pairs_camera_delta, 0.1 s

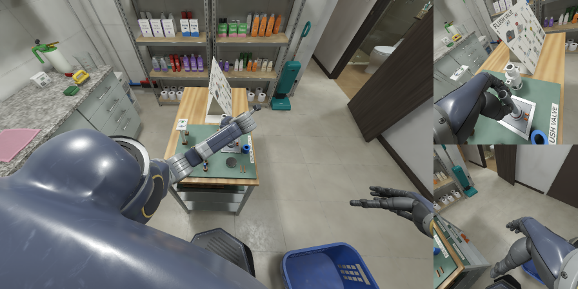R 429 150 415, -39 12 91, 90 -16 40, 96, tips 15 -12 123, 21 106 124, 4 106 125, -13 107 122, -28 104 102. L 85 -78 769, 22 39 89, 67 61 -43, 14, tips 15 -30 124, 24 -58 125, 6 -61 125, -10 -43 56, -22 -42 51. Head 32 53. Camera 726, -1 -60 -80

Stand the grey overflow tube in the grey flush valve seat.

R: position x=+0 y=+0 z=+0 rotation rx=+0.0 ry=+0.1 rz=+0.1 | L: position x=+0 y=+3 z=+5 grip=-14 thumb thumb_x=+1 thumb_y=-14 thumb_z=-3 index index_x=-1 index_y=+7 index_z=-2 middle middle_x=+0 middle_y=+7 middle_z=-3 ring ring_x=+0 ring_y=+0 ring_z=+0 little little_x=+1 little_y=+1 little_z=+1
